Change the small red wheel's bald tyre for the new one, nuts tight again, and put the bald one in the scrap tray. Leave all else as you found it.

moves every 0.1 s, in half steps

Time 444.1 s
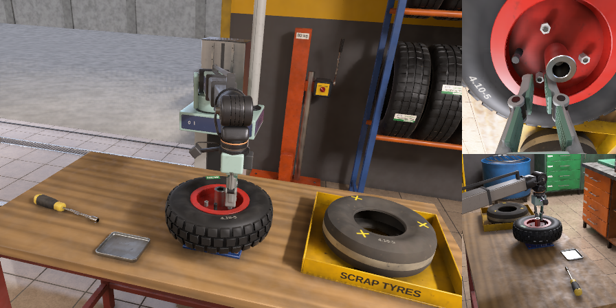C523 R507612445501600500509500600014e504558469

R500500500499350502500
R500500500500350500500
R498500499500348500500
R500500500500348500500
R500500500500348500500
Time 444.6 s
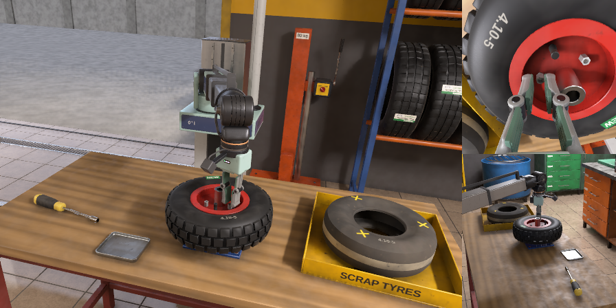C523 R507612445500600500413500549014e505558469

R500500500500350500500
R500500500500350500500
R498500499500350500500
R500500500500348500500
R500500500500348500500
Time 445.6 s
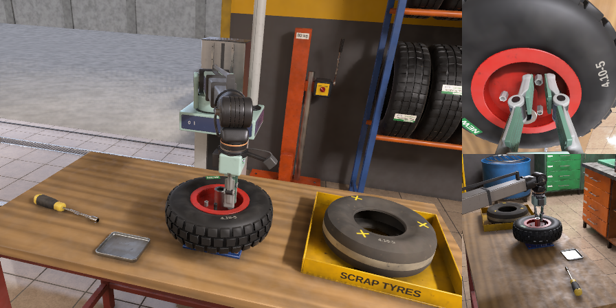C523 R507613445500600500484500401014e504559469

hold
hold
hold
hold
hold
R500500500500500500486
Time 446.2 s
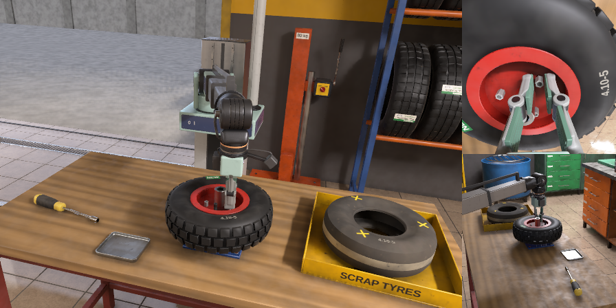C523 R507614445500600500492500400014e504560470

hold
hold
hold
R500500500500526500500
R500500500500570500500
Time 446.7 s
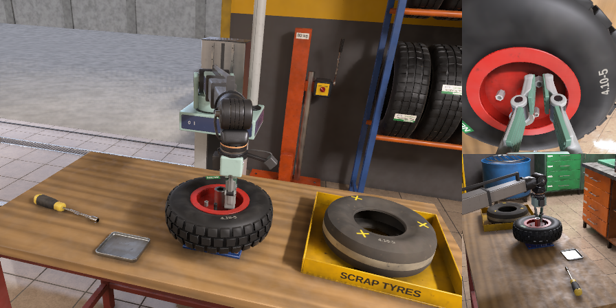C523 R507614445500600500490500401009e504560470

R500500500500612500500
R500500500500638500500
R500500500500646500500
R500500500500650500500
R500500500500650500500
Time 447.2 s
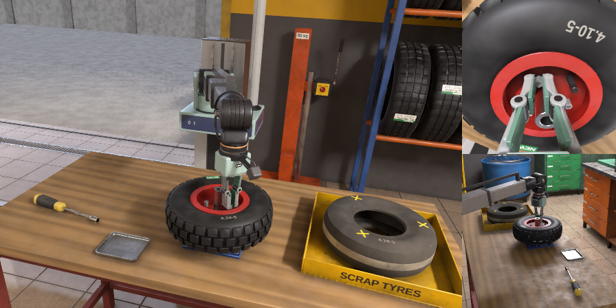C523 R507614445500600500412500453009e504560470

R500500500500650500500
R500500500500650500500
R500500500500652500500
R500500500500652500500
R499500502498652499500
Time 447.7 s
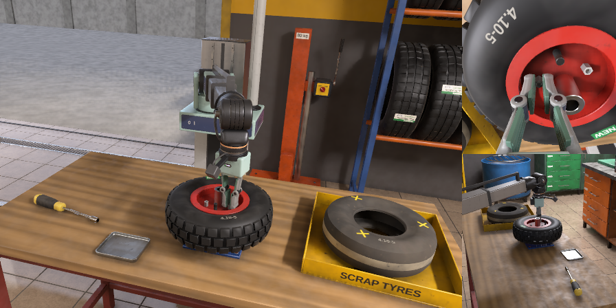C523 R507614445500600500410500544009e504560470

R500500500500650500500
R499500502498652499500
R499500502497654501500
R499500502498652499500
R499500502500652500500
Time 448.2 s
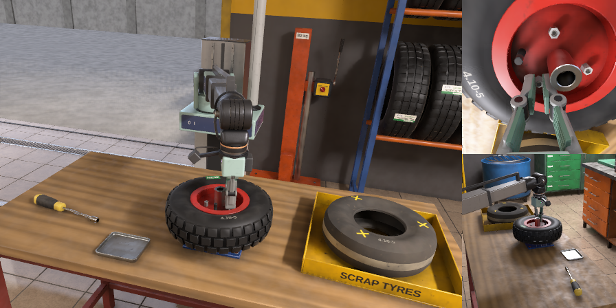C523 R507614445500600500504500600009e504560469

R499500502500652500500
R500500500502652501500
R500500500502650501500
R500500500500626500510
R499500502500582500505
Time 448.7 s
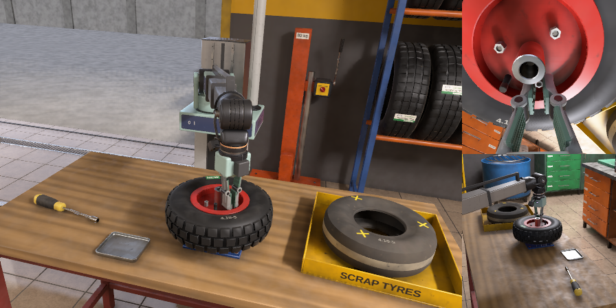C523 R507614445500600500586500552009e504560470

hold
R500500500
R501496498500488500500
R501488498500460500500
R501484498500424500500
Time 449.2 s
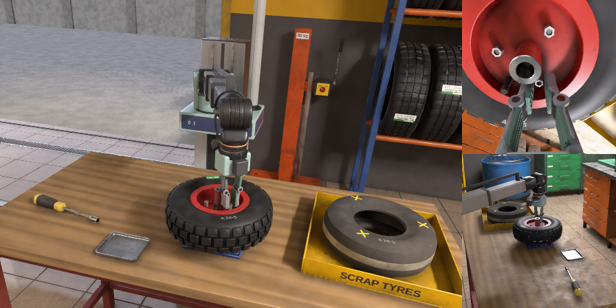C523 R507614445500600500587500549014e504560470

R503488499500390500500
R503494497500368500500
R503498499500356500500
R501500498500350500500
R500500500500350500500
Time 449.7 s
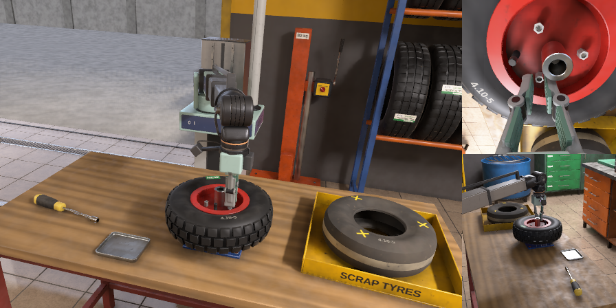C523 R507612445500600500520500598014e505558469

R500500500500348500500
R500500500500350500500
R498500499500348500500
R498500499500350500500
R500500500500348500500
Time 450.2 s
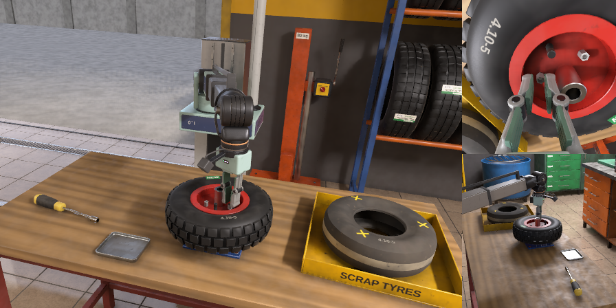C523 R507612445500600500418500558014e505558469

R500500500500350500500
R500500500500348500500
R500500500500350500500
R500500500500348500500
R500500500500350500500
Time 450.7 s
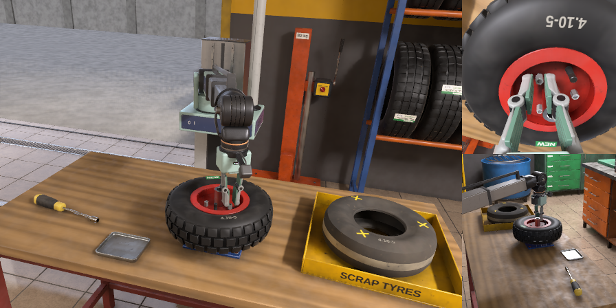C523 R507612445500600500409500458014e505558469

R500500500500348500500
R497500501500350500500
R497506501500364500500
R497514503500390500500
R499516502500424500500
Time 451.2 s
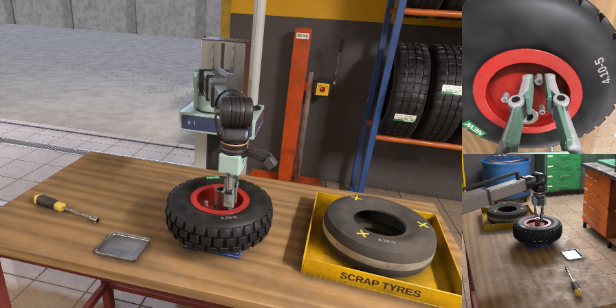C523 R507613445500600500479500402014e505559469

R499512502500458500500
hold
hold
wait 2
R500500500500500500486
hold
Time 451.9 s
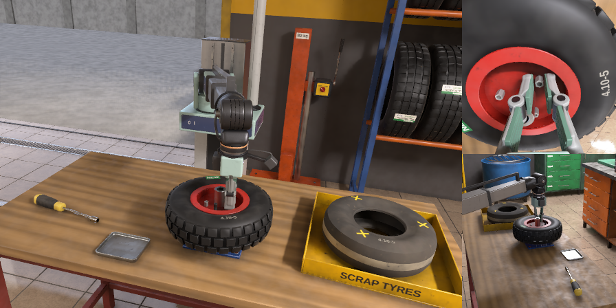C523 R507614445500600500492500400014e504560470

hold
hold
hold
hold
R500500500500508500500
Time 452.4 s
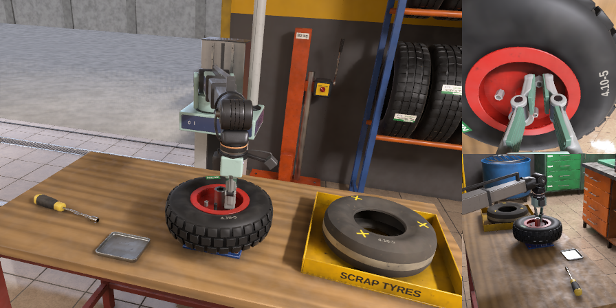C523 R507614445500600500492500400009e504560470

R500500500500546500500
R500500500500592500500
R500500500500628500500
R500500500500644500500
R500500500500648500500
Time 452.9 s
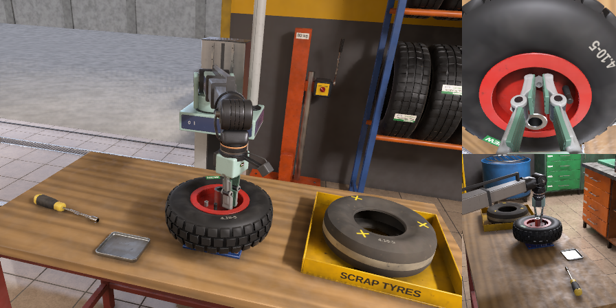C523 R507614445500600500438500422009e504560470

R500500500500650500500
R500500500500650500500
R500500500500650500500
R500500500500650500500
R500500500500652500500
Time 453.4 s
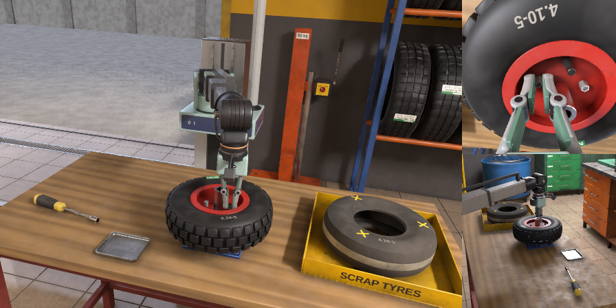C523 R507614445500600501401500513009e504560469

R500500500497652501500
R500500500499652502500
R500500500500652500500
R499500502496652500500
R499500502496652500500
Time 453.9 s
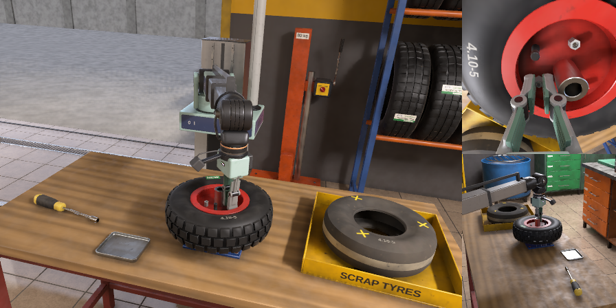C523 R507614445500600501463499593009e504560469

R499500502500652500500
R499500502500652500500
R499500502500652500500
R499500502500650500500
R499500502500644500510
